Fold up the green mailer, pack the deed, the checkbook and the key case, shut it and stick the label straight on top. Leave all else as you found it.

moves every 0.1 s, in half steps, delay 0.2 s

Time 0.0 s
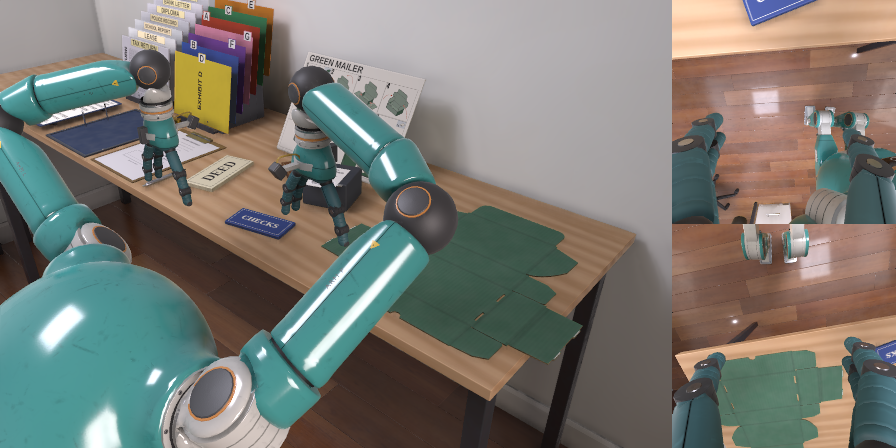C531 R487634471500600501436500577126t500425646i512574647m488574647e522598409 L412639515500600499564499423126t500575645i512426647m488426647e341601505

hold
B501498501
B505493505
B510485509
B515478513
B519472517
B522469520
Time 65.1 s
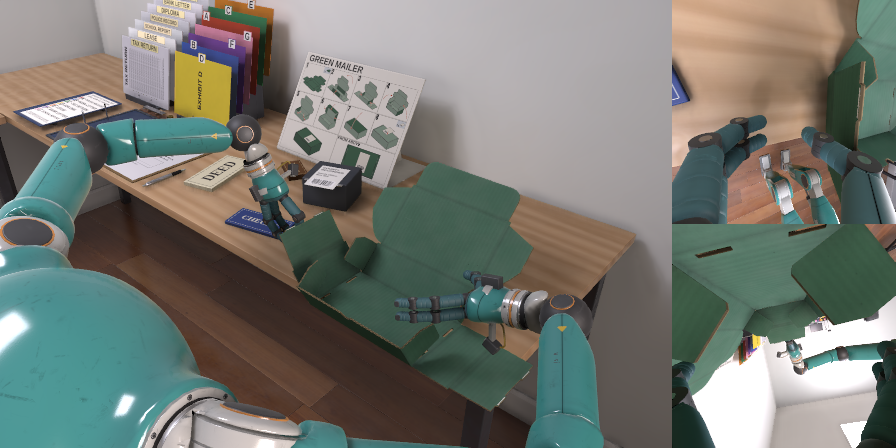C531 R537659452429524567430484431126t500402629i512597632m488598632e549648345 L473667513540590483561460431038t500528645i512473647m488473646e380612498

R472510475501494494500
R472512473501492494500t500501501
R472516475503492494500
R474522475505492491500t500502502
R476528475505492491500
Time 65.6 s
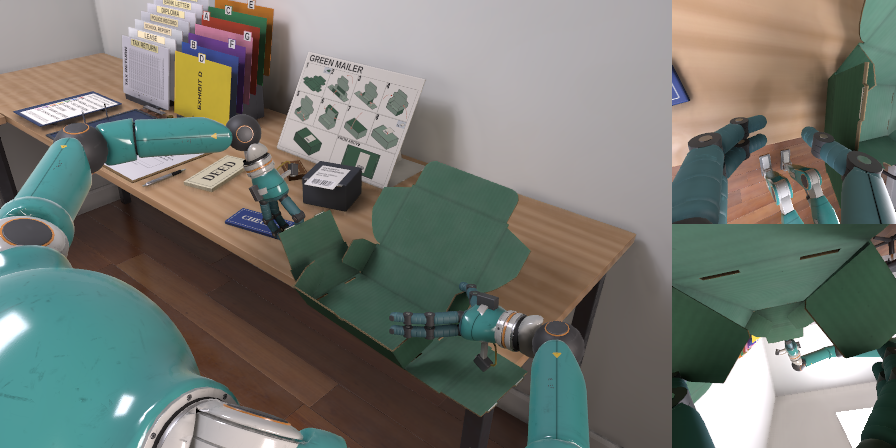C531 R534663450429518568430486430126t500401628i512597632m488598632e547653341 L473667513540590483561460431038t500528645i512473647m488473646e380612498

R477532477505492491500t500503503
R484528484499494496500
Rt500503503
R497518496493498505500
hold
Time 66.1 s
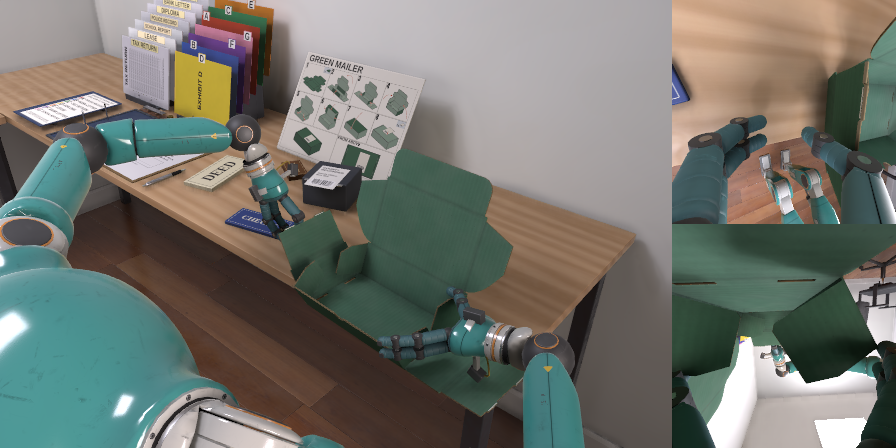C531 R529666445427520565434500425126t500401628i512597632m488598632e546655336 L473667513540590483561460431038t500528645i512473647m488473646e380612498

R500516498
hold
R497516496
R493518491t500501500
R490518487
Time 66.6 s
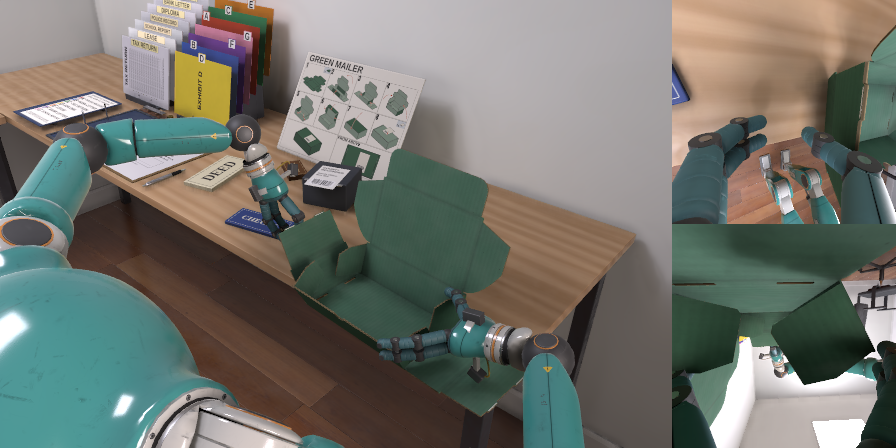C531 R528667444426521565434501425126t500402630i512597632m488598632e546655336 L473667513540590483561460431038t500528645i512473647m488473646e380612498

R490518487
R491518491
hold
hold
hold
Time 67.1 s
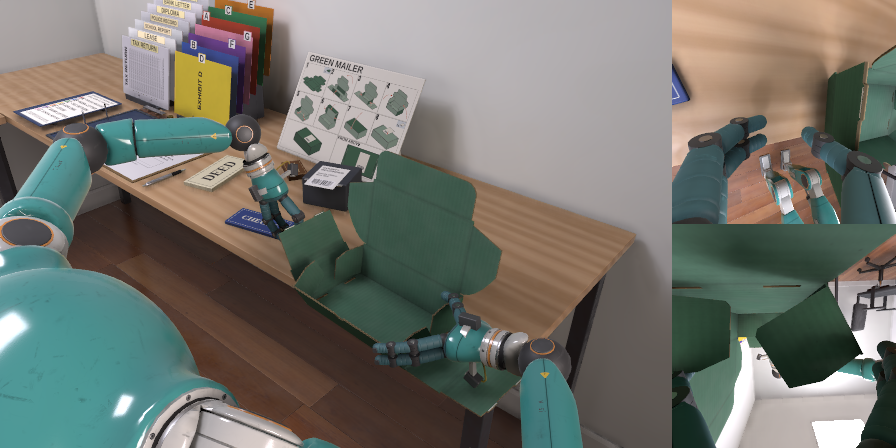C531 R526667442427521565434501425126t500403630i512597632m488598632e546655333 L473667513540590483561460431038t500528645i512473647m488473646e380612498

Ri500493506m500493506
Ri500486509m500486509
Ri500484509m500484509
Ri500484509m500484509
Ri500483507m500483507
Ri500483506m500483506
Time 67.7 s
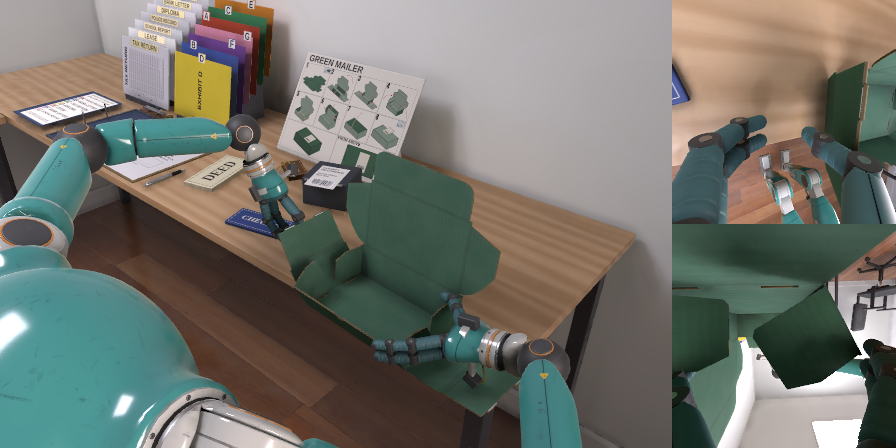C531 R526667442427521565434501425126t500403630i512586640m488586640e546655333 L473667513540590483561460431038t500528645i512473647m488473646e380612498

Ri500483506m500483506
Ri500483504m500483504
Ri500483504m500486503
Ri500482503m500490501
Ri500482502m500493500
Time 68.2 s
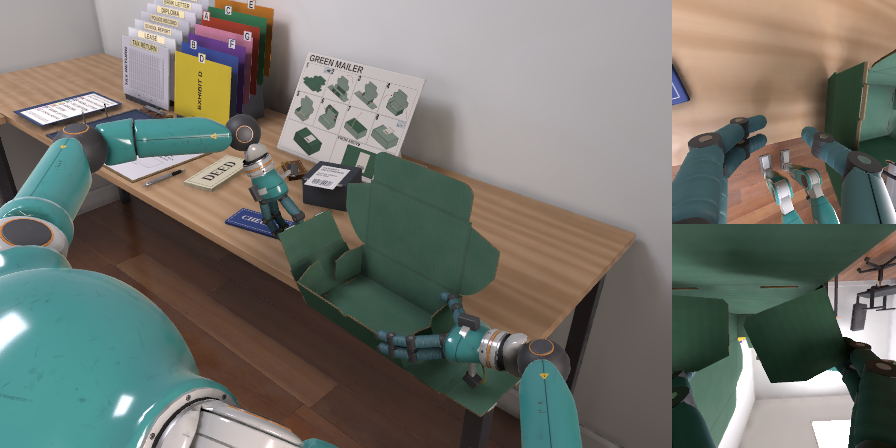C531 R526667442426521564434501425126t500403630i512566648m488564649e546655333 L473667513540590483561460431038t500528645i512473647m488473646e380612498

Ri500482501m500494499
hold
hold
hold
hold
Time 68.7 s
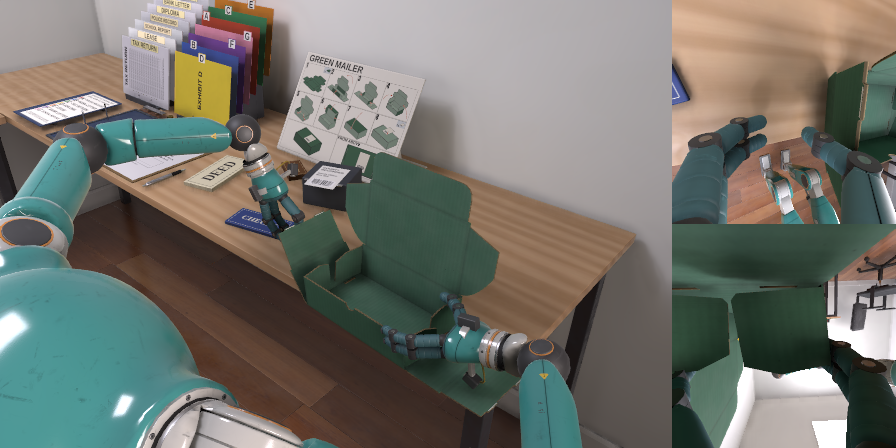C531 R526667442426521564434501425126t500403630i512544651m488548650e546655333 L473667513540590483561460431038t500528645i512473647m488473646e380612498

hold
hold
L518484485505502505500
L534466469509502509500
L543458460512502511500
R502516500 L543462458514502512500e550470495
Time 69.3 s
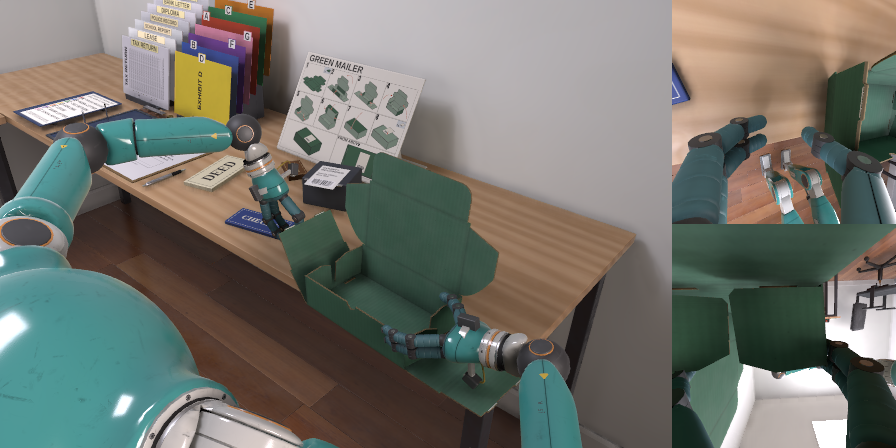C531 R526667442426521564434501425125t500403630i512542651m488547649e546655333 L474665512539591484561461431038t500528645i512473647m488473646e381611498

L549464445516500516500e564464493
L557466432519496518500
L554482436514496512500
R502518502 L546500449
L538518465
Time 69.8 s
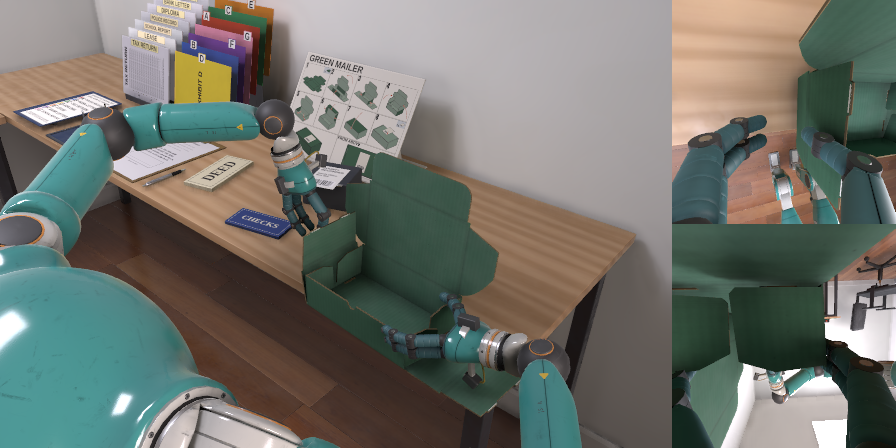C531 R526667442426521564434501425124t500403630i512542651m488547649e546655333 L486655499527596496565479427038t500528645i512473647m488473646e396604497

R502518502 L532528469t500502501
L529540474t500505501
L523546479t500506502
L517552488t500507502
L509552493500500502500
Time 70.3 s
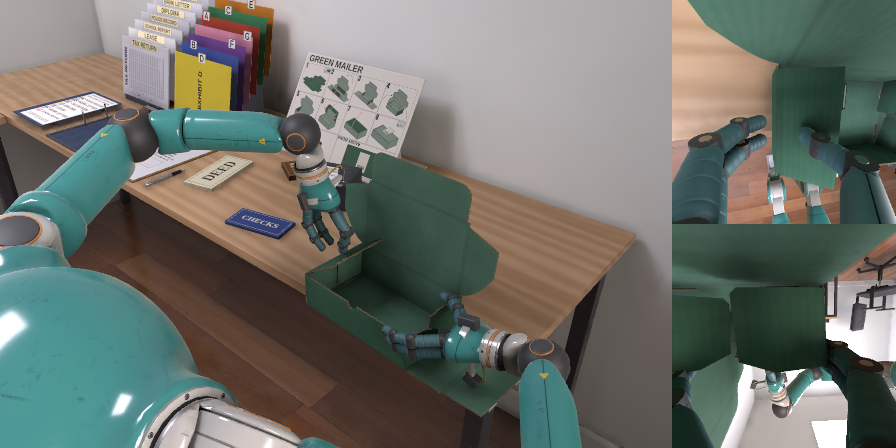C531 R526667442426521564435501424124t500404630i512542651m488547649e546655334 L495659488525597499566483427034t500524644i512473647m488473646e407605495

L504548497504500503500t500504501
L504540497507500507500i500501500
L504538499507498509500t500501500
L502540500509498509500i500502500m500502500
L502540500509498509500t500499499m500501500
